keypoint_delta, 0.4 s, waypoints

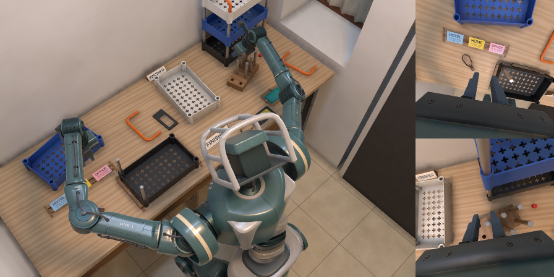R 145 1432 1402, -34 87 36, 72 0 69, 24. L -424 1360 792, 0 100 0, 73 0 68, 27. Base. Camera 2317, 1 84 55, 100 -1 0

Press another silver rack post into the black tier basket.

R500506501500500502500499502 L500500500 B500500500
